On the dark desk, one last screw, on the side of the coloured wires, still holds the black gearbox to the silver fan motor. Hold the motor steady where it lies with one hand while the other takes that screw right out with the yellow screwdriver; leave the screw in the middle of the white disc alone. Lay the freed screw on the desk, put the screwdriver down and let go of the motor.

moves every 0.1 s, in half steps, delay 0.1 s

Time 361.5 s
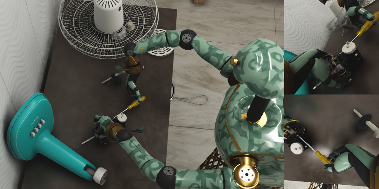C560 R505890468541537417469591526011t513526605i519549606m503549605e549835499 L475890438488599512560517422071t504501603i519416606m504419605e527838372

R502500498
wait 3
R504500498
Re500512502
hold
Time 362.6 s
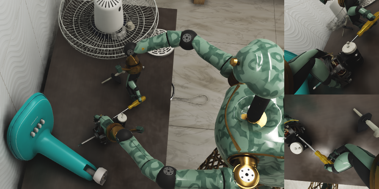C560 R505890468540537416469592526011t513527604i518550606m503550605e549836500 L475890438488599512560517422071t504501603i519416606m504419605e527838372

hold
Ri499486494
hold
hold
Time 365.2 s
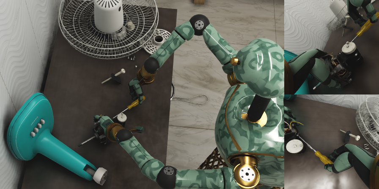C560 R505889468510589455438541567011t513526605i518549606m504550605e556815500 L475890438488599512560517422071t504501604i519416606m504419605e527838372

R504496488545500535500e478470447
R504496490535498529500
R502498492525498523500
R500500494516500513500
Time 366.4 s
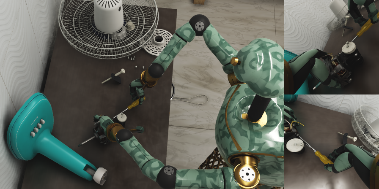C560 R505889468510589455438541567011t513526605i519549606m504549605e555811497 L475890438488599512560517422071t504501603i518416606m503419605e527838372

R494506500455498467500
R494506500457500467500
R496506498457500469500
R496504498459500473500
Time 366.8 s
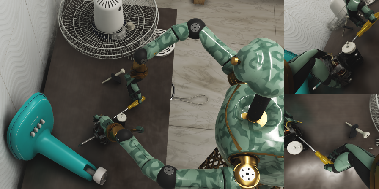C560 R504890468530565430453574548010t513526605i519549606m504549605e554823502 L475890438488599512560517422071t504501603i518416606m503419605e527838372

R498504496465500475500
R498504494473498481500
R498502494480498487500
R498500494488500494500
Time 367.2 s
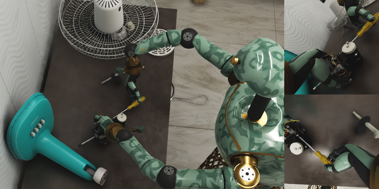C560 R504890468540541418467590528010t513526605i519549606m504549605e549833500 L475890438488599512560517422071t504501604i518416606m503419605e527838372

hold
R500498494
R500498494500500500500
hold
hold
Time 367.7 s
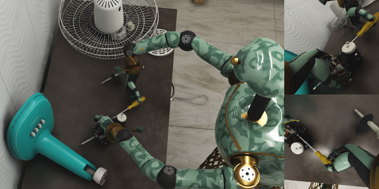C560 R505890468541537417469592526011t513526605i519549606m504549605e548836498 L475890438488599512561517422071t504501604i518416606m503419605e527838372

R500498496
R502498498
hold
R504500498
hold
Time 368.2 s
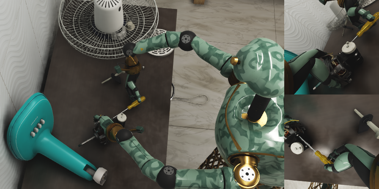C560 R505890468541537417469592526011t513526605i519549606m504549605e548836499 L475890438488599512560517422071t504501604i518416606m503419605e527838372

hold
R504498500
hold
R504500498
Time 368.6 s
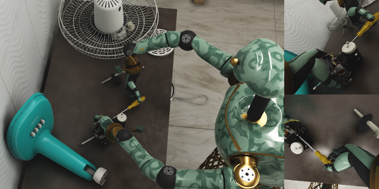C560 R505890468541537416469592525011t514526605i519549606m504549605e549835499 L475890438488599512560517422071t504501604i519416606m503419605e527838372

hold
hold
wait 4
R504500500
hold
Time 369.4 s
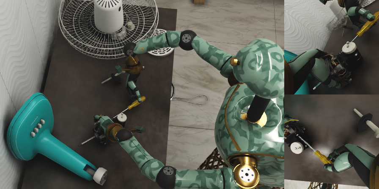C560 R505890468541537417469592525011t514526605i519549606m504549605e549835499 L475890438488599512560517422071t504501604i519416606m503419605e527838372

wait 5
R504500498
hold
R504500500
hold
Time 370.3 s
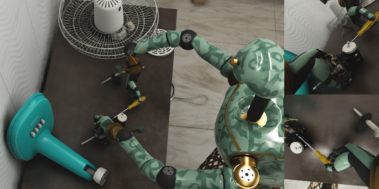C560 R505890469541537417469592525011t514526605i519549606m504549605e549835500 L475890438488599512560517422071t504501604i519416606m503419605e527838372

R504500498
R504500498
hold
R504500498
hold
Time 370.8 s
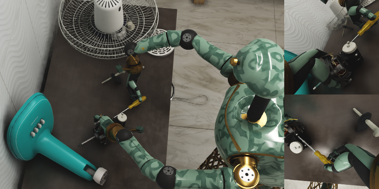C560 R506890469541537417469592525011t514526605i519549606m504549605e549835500 L475890438488599512560517422071t504501604i519416606m503419605e527838372

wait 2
R506500502
R510500508
R517502517502500498500t502519493m500497500
R525502523504502498500
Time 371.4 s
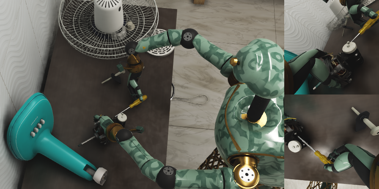C560 R507890470541537417469592526011t514526605i519549606m504549605e550835501 L475890438488599512560517422071t504501604i519416606m503419605e527838372

R539504527508504500500
R551508526508504502500
R546510506504504502500m500495498
R533512481502506502500
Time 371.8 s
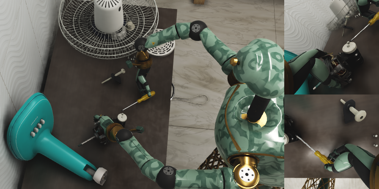C560 R516892476538541417469590531010t513527605i519550606m504550606e558833508 L475890438488599512560517422071t504501604i519416606m503419605e527838372

R523512469500504502500
R517508469498502502500
R509504480
hold
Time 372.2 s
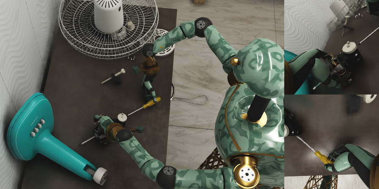C560 R520894470535541416469590531010t513527605i519550606m504550606e562832511 L475890438488599512560517422071t504501603i519416606m503419605e527838372

R502500498
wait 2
R500500496502500498500
R498502494504500496500
R496502494506500494500
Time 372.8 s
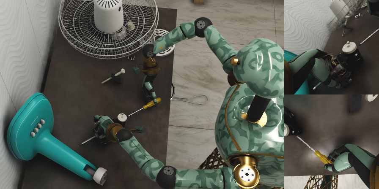C560 R520894470536541416470590531010t513527605i519550606m504550606e562832511 L475890438488599512560517422071t504501603i519416606m503419605e527838372

R496502494504498494500
hold
hold
hold
